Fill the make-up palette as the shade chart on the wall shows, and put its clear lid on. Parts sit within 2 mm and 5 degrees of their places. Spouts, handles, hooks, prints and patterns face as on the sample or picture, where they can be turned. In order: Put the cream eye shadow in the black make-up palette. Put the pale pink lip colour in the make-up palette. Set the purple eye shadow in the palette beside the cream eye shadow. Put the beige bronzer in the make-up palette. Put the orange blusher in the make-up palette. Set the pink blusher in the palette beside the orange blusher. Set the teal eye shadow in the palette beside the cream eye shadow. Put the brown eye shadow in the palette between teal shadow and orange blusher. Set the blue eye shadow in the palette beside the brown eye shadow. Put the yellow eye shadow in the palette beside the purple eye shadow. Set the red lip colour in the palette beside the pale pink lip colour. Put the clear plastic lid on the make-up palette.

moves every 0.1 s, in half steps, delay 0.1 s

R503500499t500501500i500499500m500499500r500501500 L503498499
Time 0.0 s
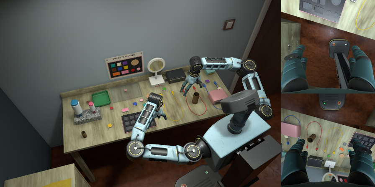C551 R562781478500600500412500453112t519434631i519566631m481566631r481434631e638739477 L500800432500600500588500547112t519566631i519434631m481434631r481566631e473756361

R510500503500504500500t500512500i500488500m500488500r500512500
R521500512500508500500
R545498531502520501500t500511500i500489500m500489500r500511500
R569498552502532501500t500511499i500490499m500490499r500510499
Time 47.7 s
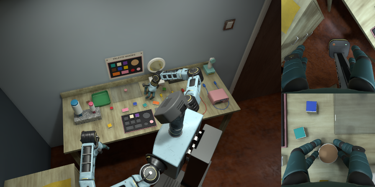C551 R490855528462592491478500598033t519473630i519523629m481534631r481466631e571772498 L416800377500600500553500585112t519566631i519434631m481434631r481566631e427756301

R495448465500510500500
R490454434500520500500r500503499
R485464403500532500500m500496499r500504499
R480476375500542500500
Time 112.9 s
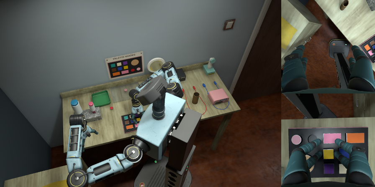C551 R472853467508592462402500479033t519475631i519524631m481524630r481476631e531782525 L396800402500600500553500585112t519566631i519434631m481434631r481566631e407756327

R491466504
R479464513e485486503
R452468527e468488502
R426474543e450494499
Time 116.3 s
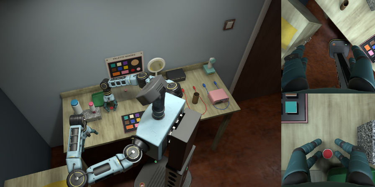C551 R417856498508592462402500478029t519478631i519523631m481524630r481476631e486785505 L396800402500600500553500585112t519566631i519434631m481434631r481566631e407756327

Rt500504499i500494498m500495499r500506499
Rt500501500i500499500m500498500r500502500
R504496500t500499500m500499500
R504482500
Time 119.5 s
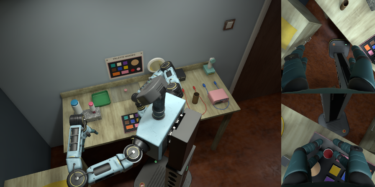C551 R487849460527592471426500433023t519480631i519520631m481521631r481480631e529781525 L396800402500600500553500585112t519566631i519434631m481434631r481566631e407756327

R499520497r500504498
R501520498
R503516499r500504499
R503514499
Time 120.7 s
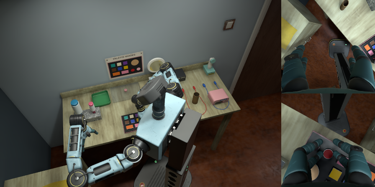C551 R487853460527592471426500433025t519479631i519521631m481521631r481479631e528783524 L396800402500600500553500585112t519566631i519434631m481434631r481566631e407756327

Rt500498500m500503500r500497500
R500488500m500503501r500497501
R500466500
R499444506500498500500
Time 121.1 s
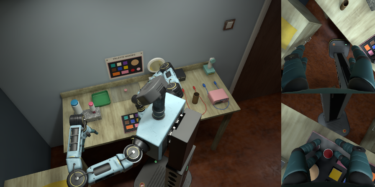C551 R487853460527592471426500433034t519475631i519525631m481524631r481476630e528783524 L396800402500600500553500585112t519566631i519434631m481434631r481566631e407756327

R493430517500494500500
R483432541500484500500
R467444569500474500500
R454460598500464500500
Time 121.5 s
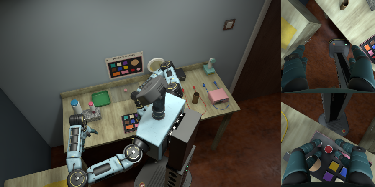C551 R486844462527592472428500431035t519474631i519525631m481526631r481474631e529779525 L397800402500600500553500585112t519566631i519434631m481434631r481566631e407756327

R443478617500456500500
R439488629500452500500
R436496634502448501500e465486500
R437498637502448501500e457486498
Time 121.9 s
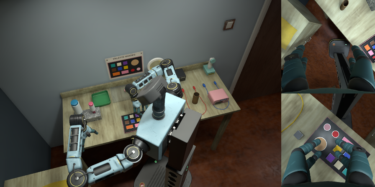C551 R478840478532592477443500418035t519474631i519525631m481526631r481474631e527776526 L396800402500600500553500585112t519566631i519434631m481434631r481566631e407756327

R436498638502448501500e449486496
R436498638502448501500
R435498640502448501500
R435500640502448501500
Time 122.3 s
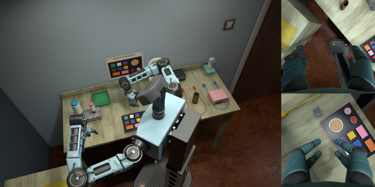C551 R468839499537592486468499405035t519474631i519525631m481526631r481474631e521774525 L396800402500600500553500585112t519566631i519434631m481434631r481566631e407756327

R435500640503448502500
R437502639503446502500
R437504639503446502500
R443510629503450502500
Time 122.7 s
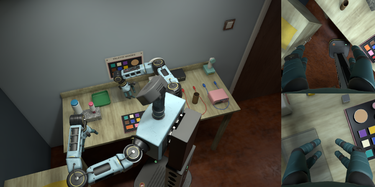C551 R458839521539592496494498400035t519474631i519525631m481526631r481474631e512773524 L396800402500600500553500585112t519566631i519434631m481434631r481566631e407756327

R451520612504458500500
R462526585504468500500
R475528555504478500500
R487524530
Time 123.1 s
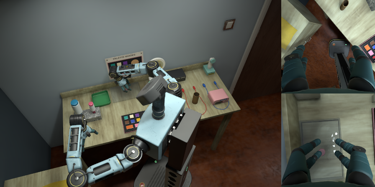C551 R450842539539592505517498401035t519474631i519525631m481526631r481474631e502774519 L396800402500600500553500585112t519566631i519434631m481434631r481566631e407756327

hold
hold
hold
hold
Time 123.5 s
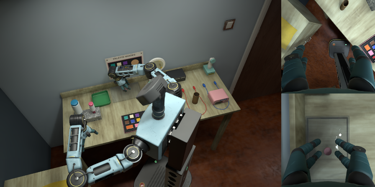C551 R448845543538592508522499403035t519474631i519525631m481526631r481474631e499775518 L396800402500600500553500585112t519566631i519434631m481434631r481566631e408756327

hold
R504512500m500499500r500501500
R506524501499498502500
R506532501
R504532500
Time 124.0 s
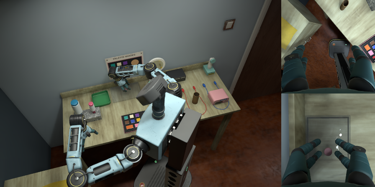C551 R448846543538592509523500403035t519474631i519525631m481525631r481475631e499776518 L396800402500600500553500585112t519566631i519434631m481434631r481566631e407756327

R503524499502500501500
hold
hold
hold
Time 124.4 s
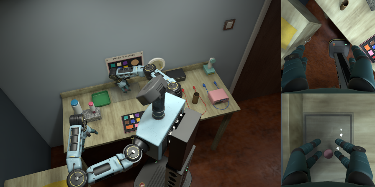C551 R448850544538592509523500403035t519474631i519525631m481525631r481475631e498778517 L396800402500600500553500585112t519566631i519434631m481434631r481566631e407756327

hold
R503500499t500506500i500494500m500495500r500505500
R503502499t500510500i500490500
Rt500507500i500495500m500495500r500505500
Rt500505500i500495500m500495500r500505500
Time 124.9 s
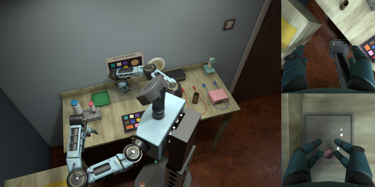C551 R448851544537592509523500403025t519479631i519521631m481522631r481478631e498778517 L396800402500600500553500585112t519566631i519434631m481434631r481566631e407756327

Ri500496500m500495500r500505500
Rt500501499i500498499m500497499r500502499
Rt500503499i500494498m500493498r500506498
Rt500506497i500491496m500488495r500511495
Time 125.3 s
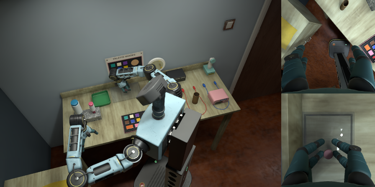C551 R448851544537592509523500403016t519484631i519516631m481520632r481481631e498778517 L396800402500600500553500585112t519566631i519434631m481434631r481566631e407756327

R501494498t500506498i500491497r500511496
R501488498i500494498e493488500
R501474498t500501500
R502460497
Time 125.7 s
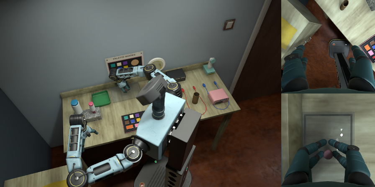C551 R448851544538592509523500403001t519490628i519508628m481518631r481482631e498778517 L396800402500600500553500585112t519566631i519434631m481434631r481566631e407756327

R507452488
R512448475
R520454449
R528464424
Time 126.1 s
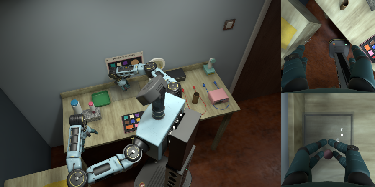C551 R449845542537592509523501403001t519490628i519507627m481518631r481482631e500774519 L396800402500600500553500585112t519566631i519434631m481434631r481566631e407756327

R536476403
R542488388498502499500
R546494381
R546496377
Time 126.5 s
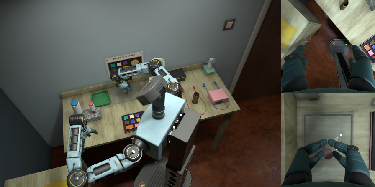C551 R453841530537592510523501403001t519490628i519507627m481518631r481482631e508773522 L396800402500600500553500585112t519566631i519434631m481434631r481566631e407756327

R548498378
R547498375e514504504
R547500375e506504501
R547498375
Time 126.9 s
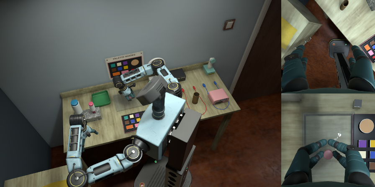C551 R460840512537592510523501403001t519490628i519507627m481518631r481482631e513774524 L396800402500600500553500585112t519566631i519434631m481434631r481566631e407756327

R547498375498502499500
R546498377
R546500377
R545504378497502498500
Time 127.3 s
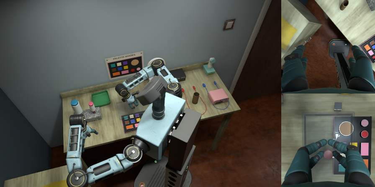C551 R467840493537592510522501403001t519490628i519507627m481518631r481482631e512775523 L396800402500600500553500585112t519566631i519434631m481434631r481566631e407756327

R542512392
R534518409
R525522438
R516520461
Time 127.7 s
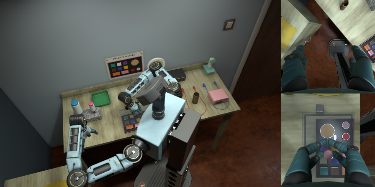C551 R473842476538592509522500402001t519490628i519507627m481518631r481482631e508778521 L396800402500600500553500585112t519566631i519434631m481434631r481566631e407756327

hold
R505506491
hold
hold
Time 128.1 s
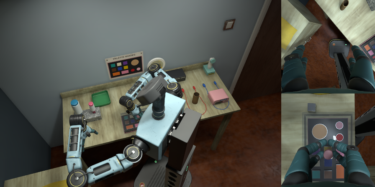C551 R475844471538592508522500402001t519490628i519507627m481518631r481482631e507781520 L396800402500600500553500585112t519566631i519434631m481434631r481566631e407756327

hold
R502504501501500503500
R503510502502500504500
R503516502
R503518502
